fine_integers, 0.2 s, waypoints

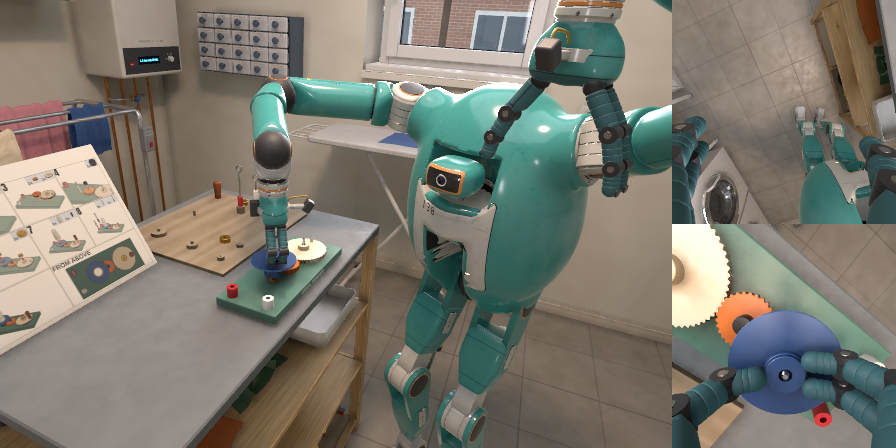R 458 -198 79, -1 -1 -100, 42 91 -1, 26, tips 0 -22 129, 12 21 130, -12 21 130. L 395 279 405, 0 0 -100, 0 -100 0, 126, tips 0 75 145, 12 -74 147, -12 -74 147. Base. Camera 899 482 540, -61 -67 -42, -76 65 5
45772,-19783,7911,-6762,-30638,125,2576,0,-2175,12898,1151,2091,13027,-1152,2132,13028,39514,27912,40454,31385,6,32,12610,0,7514,14544,1151,-7407,14654,-1152,-7407,14654,0,0,0

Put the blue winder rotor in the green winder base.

45772,-19782,7311,-6757,-30642,112,1087,0,-1376,12516,1152,1440,12763,-1151,1369,12693,39510,27913,40453,31384,6,31,12610,0,7514,14545,1151,-7407,14654,-1152,-7407,14654,16,4,2
